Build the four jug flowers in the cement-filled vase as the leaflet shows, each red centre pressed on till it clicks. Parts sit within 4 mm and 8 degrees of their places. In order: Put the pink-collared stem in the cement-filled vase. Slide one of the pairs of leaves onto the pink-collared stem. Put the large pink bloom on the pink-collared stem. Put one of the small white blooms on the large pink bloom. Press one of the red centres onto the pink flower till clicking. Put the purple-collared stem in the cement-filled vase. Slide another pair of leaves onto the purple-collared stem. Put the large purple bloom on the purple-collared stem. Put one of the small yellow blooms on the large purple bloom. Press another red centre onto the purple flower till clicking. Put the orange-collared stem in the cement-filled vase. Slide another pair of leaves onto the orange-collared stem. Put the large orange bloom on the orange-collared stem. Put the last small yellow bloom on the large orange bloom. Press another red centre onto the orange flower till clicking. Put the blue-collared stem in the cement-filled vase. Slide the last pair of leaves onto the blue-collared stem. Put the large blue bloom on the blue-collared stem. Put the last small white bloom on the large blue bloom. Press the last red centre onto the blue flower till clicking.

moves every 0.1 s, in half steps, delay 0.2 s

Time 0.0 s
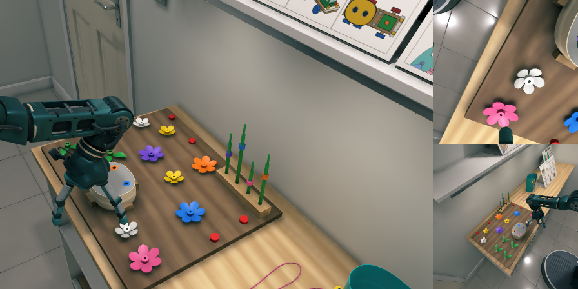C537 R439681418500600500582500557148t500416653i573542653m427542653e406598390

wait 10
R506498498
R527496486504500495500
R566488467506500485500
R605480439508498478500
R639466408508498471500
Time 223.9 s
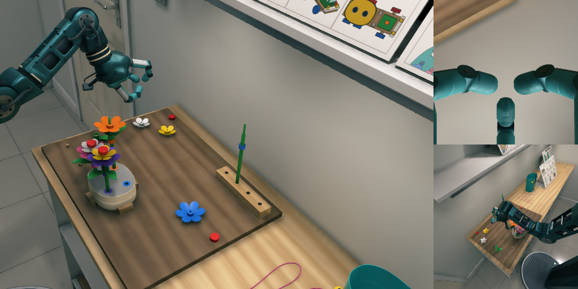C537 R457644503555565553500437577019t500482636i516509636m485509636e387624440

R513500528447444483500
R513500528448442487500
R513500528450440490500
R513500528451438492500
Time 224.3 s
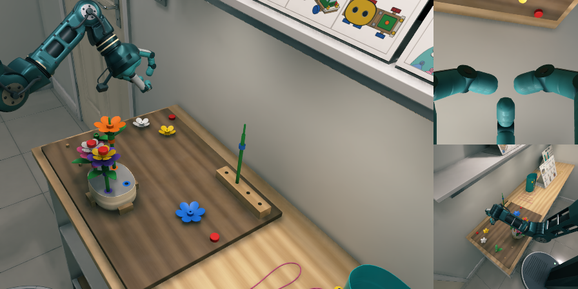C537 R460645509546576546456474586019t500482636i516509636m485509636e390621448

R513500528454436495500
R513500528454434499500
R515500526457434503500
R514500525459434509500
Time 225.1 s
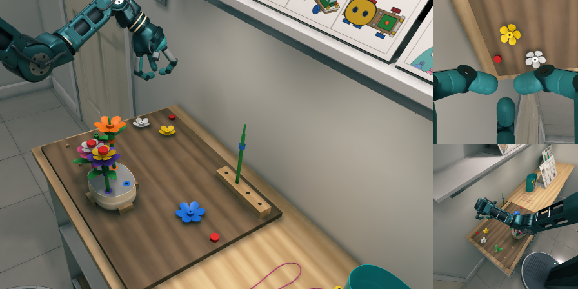C537 R465646520514598515401512511019t500482636i516509636m485509636e401609462

R521502542487452510500
R518502537494472505500
R508502521
hold
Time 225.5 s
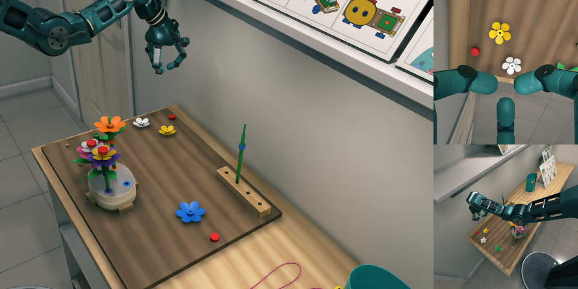C537 R469646528500600500406501465019t500482636i516509636m485509636e411596471

R498500501
hold
hold
hold
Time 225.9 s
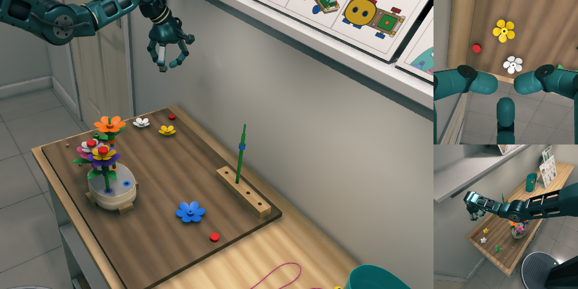C537 R470646531500600499408500461019t500482636i516509636m485509636e413592473

R500506500
R500516500e500518497
R499528498e500534497
R499540498e500542497
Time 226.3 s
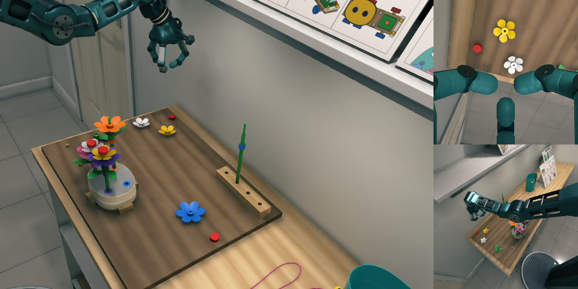C537 R470647531500600500408500461019t500482636i516509636m485509636e413592473

R501548502e502540499
R501554502e502544499
R500550500e502546499
R500544500e500544497
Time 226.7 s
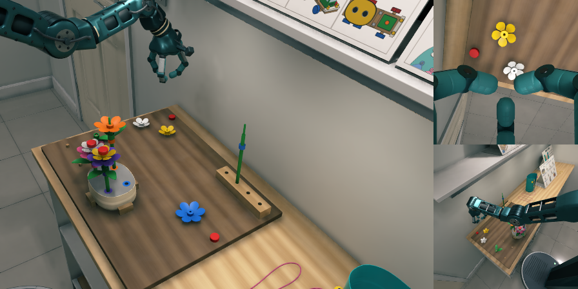C537 R470657531500600500408500461019t500482636i516509636m485509636e413600473

R500540500e500544497
R500540500e502544499
R500542500e502544499
R500544500e500544497
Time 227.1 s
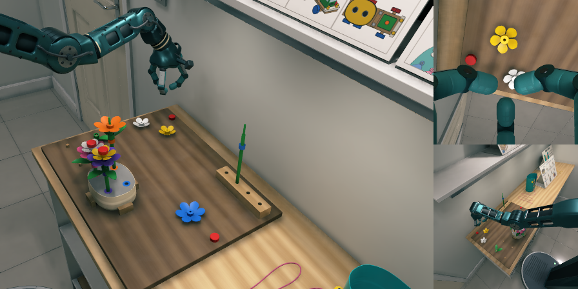C537 R470666531500600500408500461019t500482636i516509636m485509636e413610473

R500542500e500544497
R500542500e500544500
R500544500e500544500
R500544500e500544500
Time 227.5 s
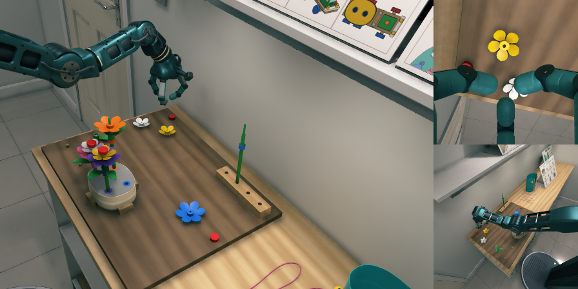C537 R470676531500600500408500461019t500482636i516509636m485509636e412619473

R500542500e500544497
R500544500e500544497
R500540500e502544499
R500530500e502544499
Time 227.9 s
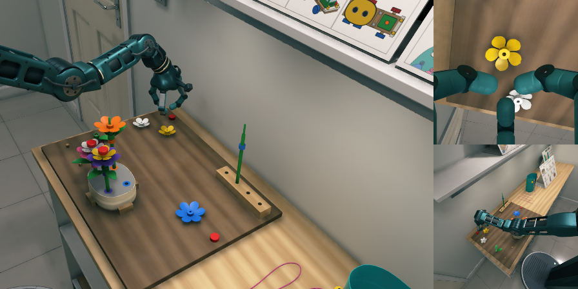C537 R470685531500600500408500461019t500482636i516509636m485509636e413629473

R500518500e500530500
hold
hold
hold
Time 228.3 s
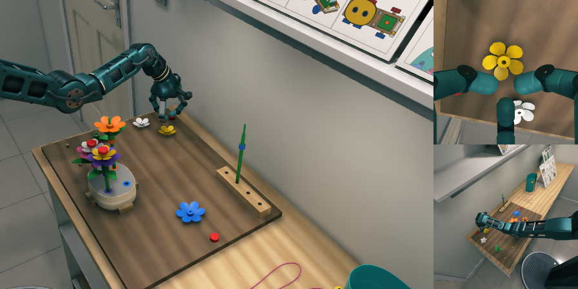C537 R470691531500600500408500461019t500482636i516509636m485509636e413637473

hold
R500524500500498500500
R500544500
R502556499
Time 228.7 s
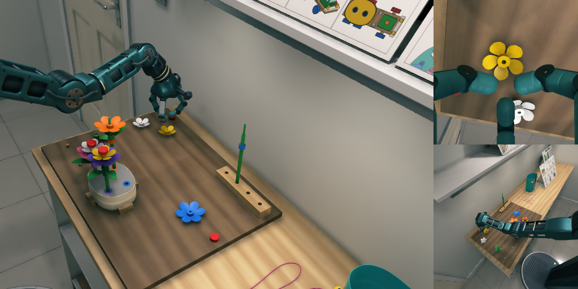C537 R470691531500600500408500461019t500482636i516509636m485509636e413637473

R502556499
R500546500
R501532502
R501516502
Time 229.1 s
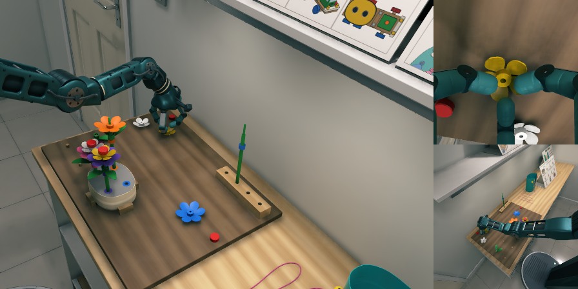C537 R470703531500600499408499460019t500482636i516509636m485509636e413637473

R499508498m499500501
hold
Ri501501502m499501502
Rt500502501i499499502m501499502
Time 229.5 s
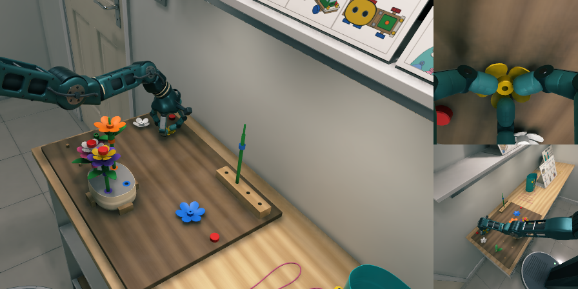C537 R470705531500600500408500460018t500482636i515509635m485509635e414635474

Rt500505500i497498501m503498501
hold
Rt500499500i496498500m504498500
Ri500500501m504498500
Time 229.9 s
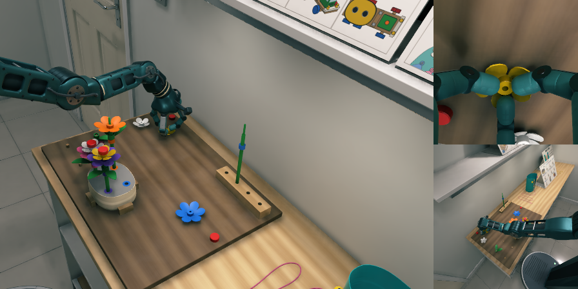C537 R471705531500600500408500460014t500485637i513507636m487507636e413635474

Rt500502499i498499499m502499499
R499506498t500504498i496498497m504498497
R499492498
R499476498501500502500
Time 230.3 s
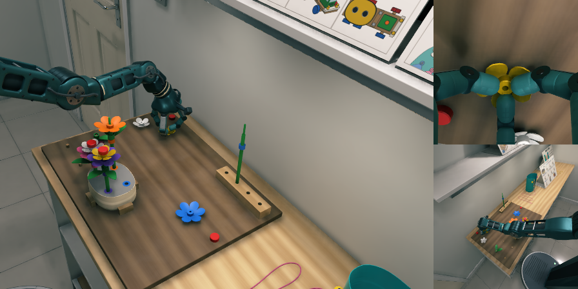C537 R470705531500600500408500460012t500484636i513507636m489507636e413635474

R499464498t500504498i495497497m504498497
R499464498i494497496m505497496
R499478498t500505497
Ri493496495m506496495
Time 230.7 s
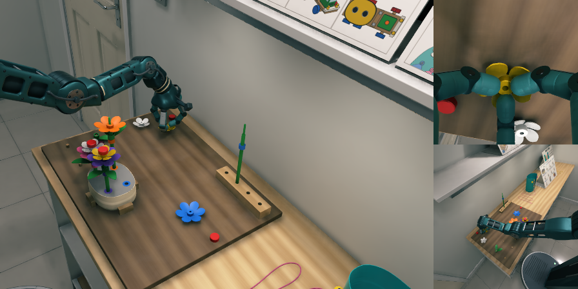C537 R470700531500600501408500460012t500485636i513507636m489507636e413638473

Rt500506496i492496494m507496494
hold
hold
R500494500e501488502
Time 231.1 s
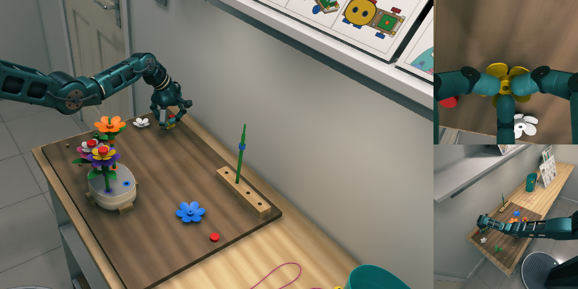C537 R470698531500600500408500460012t500485636i513507636m489507636e413638472

R500484500e501478502
R500472500e501468502
R500462500e501460502
R500450500e501454502
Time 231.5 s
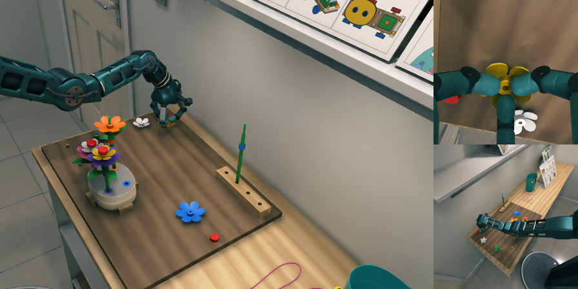C537 R470695531500600500408500460012t500485636i513507636m489507636e413635473

R500444500e500454500
R499444498e500456500
R499450498e500454500
R500454500e501454502
